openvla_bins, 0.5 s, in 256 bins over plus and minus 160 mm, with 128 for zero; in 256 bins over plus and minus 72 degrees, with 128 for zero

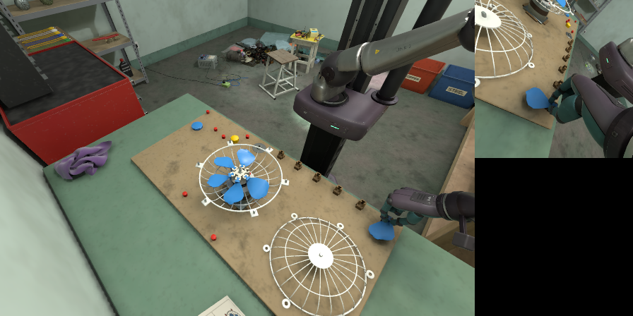R 421 172 597, 3 66 75, -68 -54 49, 0, tips 11 35 123, 18 53 124, 6 45 63, -10 43 56, -22 42 51. Base. Camera 626, -3 -65 -76

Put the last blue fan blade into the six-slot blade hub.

128 128 128 128 128 128 42 125 100 136 125 156 137 128 127 132 128 127 130 128 126 130 128 128 128
